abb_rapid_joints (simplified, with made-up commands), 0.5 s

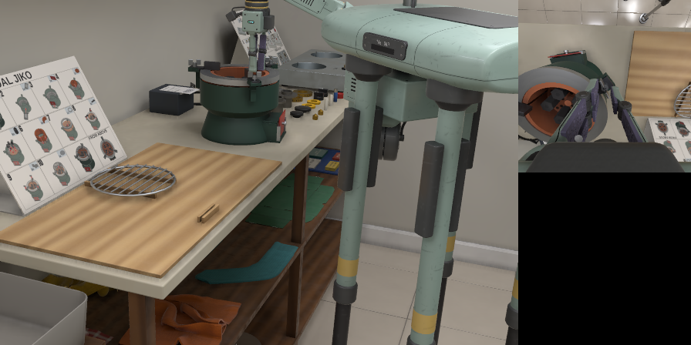R joints 40 114 -63 89 116 -115 -162, 679 76 243, 0 0 -100, -67 74 0, 20. Torso joints 600. Base. Camera -941 945 606, 82 -45 -35, -47 -88 3
MoveAbsJ [40.4,114.2,-63.0,88.5,116.0,-115.1,-162.4], v10, fine, tool0;
g_MoveTo 20.0;
Set_torso [600.4];
Set_base [0.0,0.0,0.0];

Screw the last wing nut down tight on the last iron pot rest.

MoveAbsJ [40.8,113.6,-63.3,89.7,115.8,-114.4,-167.6], v20, fine, tool0;
